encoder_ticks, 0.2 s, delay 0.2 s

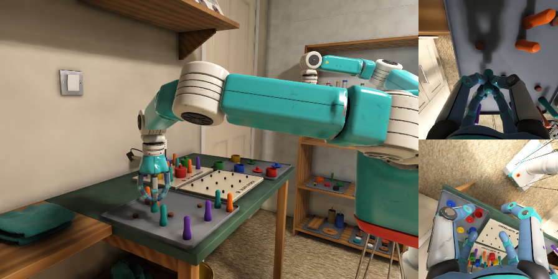R joints 109 64 -82 90 -67 97 139, 484 -251 278, 0 0 -100, 0 100 0, 63, tips 0 -39 123, 38 0 123, 0 38 123, -38 0 123. L joints 90 63 -99 68 -71 73 -10, 567 412 72, 1 0 -100, 88 -47 1, 8, tips 0 11 122, 11 0 122, 0 -11 122, -11 0 122. Torso joints 378. Base. Camera -88 802 363, 73 -66 -16, -67 -74 1
3285,2777,1120,3070,1289,3152,3635,63,0,-39,123,38,0,123,0,38,123,-38,0,123,3077,2770,918,2818,1244,2874,1937,8,0,11,122,11,0,122,0,-11,122,-11,0,122,378,0,0,2048

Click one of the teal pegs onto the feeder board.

3284,2776,1120,3071,1289,3152,3635,63,0,-39,123,39,0,124,0,38,124,-38,0,124,3134,2705,922,2882,1237,2889,2187,0,0,-21,92,-32,0,71,0,31,73,32,0,72,378,0,0,2048
